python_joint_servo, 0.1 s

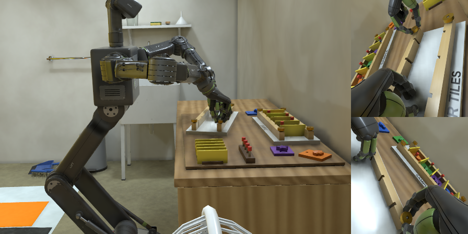R joints 94 54 -102 122 57 -58 57, 459 -149 79, 0 0 -100, 93 38 0, 17, tips 12 30 124, 24 63 125, 6 63 125, -10 43 56, -22 42 51. L joints 106 38 -124 109 85 -28 15, 458 73 45, 1 0 -100, -52 86 0, 16, tips 15 -31 125, 24 -62 125, 6 -62 125, -10 -40 66, -21 -39 59. Torso joints 408. Base. Camera 310 -1806 445, -2 98 -21, 100 2 -3
right.servo_j([1.645, 0.941, -1.778, 2.133, 0.993, -1.009, 0.999])
right.gripper.move(0.017)
right.move_thumb(0.012, 0.030, 0.124)
right.move_index(0.024, 0.063, 0.125)
right.move_middle(0.006, 0.063, 0.125)
right.move_ring(-0.010, 0.043, 0.056)
right.move_little(-0.022, 0.042, 0.051)
left.servo_j([1.852, 0.666, -2.159, 1.910, 1.477, -0.481, 0.257])
left.gripper.move(0.016)
left.move_thumb(0.015, -0.031, 0.125)
left.move_index(0.024, -0.062, 0.125)
left.move_middle(0.006, -0.062, 0.125)
left.move_ring(-0.010, -0.040, 0.066)
left.move_little(-0.021, -0.039, 0.059)
torso.move(0.408)
base.move(0.000, 0.000, 0.000)

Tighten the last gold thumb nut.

right.servo_j([1.665, 0.878, -1.782, 2.161, 0.915, -1.192, 1.308])
right.gripper.move(0.002)
right.move_thumb(0.022, 0.057, 0.114)
right.move_index(0.022, 0.049, 0.120)
right.move_middle(0.006, 0.049, 0.119)
right.move_ring(-0.011, 0.043, 0.056)
right.move_little(-0.022, 0.042, 0.050)
left.servo_j([1.835, 0.670, -2.168, 1.908, 1.454, -0.462, 0.268])
left.gripper.move(0.012)
left.move_thumb(0.018, -0.034, 0.124)
left.move_ring(-0.010, -0.040, 0.067)
torso.move(0.402)
